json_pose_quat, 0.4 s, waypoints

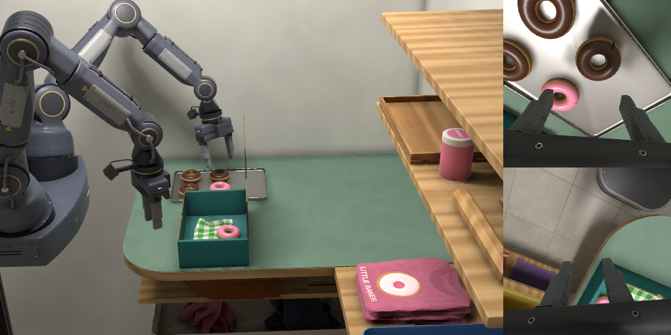R 387 -199 183, 0 0 -100, -50 87 0, 35. L 527 327 84, 16 -19 -97, 76 65 0, 78. Base. Camera 604 -1617 1000, 1 90 -44, 100 -2 -2
{"right": {"position": [0.387, -0.199, 0.183], "rotation": [0.000, 0.259, -0.966, -0.002], "gripper": 0.035}, "left": {"position": [0.527, 0.327, 0.084], "rotation": [0.111, 0.416, 0.901, -0.053], "gripper": 0.078}, "base": [0.000, 0.000, 0.000]}

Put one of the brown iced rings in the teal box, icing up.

{"left": {"position": [0.523, 0.353, 0.071], "rotation": [0.111, 0.415, 0.901, -0.051]}}
